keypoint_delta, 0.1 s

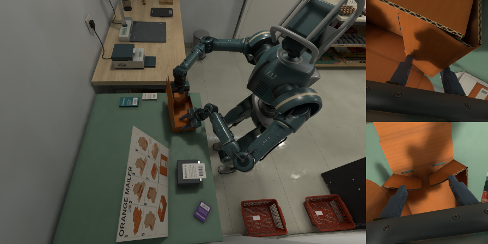R 22 823 726, 2 100 1, 98 -3 19, 77. L 38 830 529, -69 72 4, 18 22 -96, 51. Base. Camera 901, 4 84 54, 100 -5 0

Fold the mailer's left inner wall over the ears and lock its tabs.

R501512500510502501501498501 L497522509505493480508516465 B500500500
